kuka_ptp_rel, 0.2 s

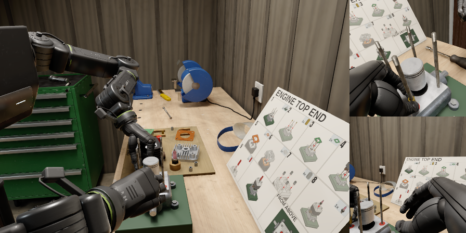R joints 35 55 -47 106 118 -36 -15, 482 -98 175, -18 76 -63, 79 49 36, 11, tips 13 27 105, 18 51 105, 3 51 105, -10 52 102, -23 53 92. L joints 62 53 -88 134 26 -62 100, 424 66 111, 0 -42 -91, -100 1 0, 0, tips 13 -31 104, 13 -49 105, 6 -37 54, -8 -35 49, -18 -35 44. Torso joints 811. Base. Camera 625 -479 462, -18 92 -35, 98 18 -4

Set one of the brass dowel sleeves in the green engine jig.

L: PTP_REL {A1 -0.68, A2 -0.19, A3 -0.27, A4 -0.59, A5 -0.93, A6 0.51, A7 0.13}
L: GRIP(0.6)
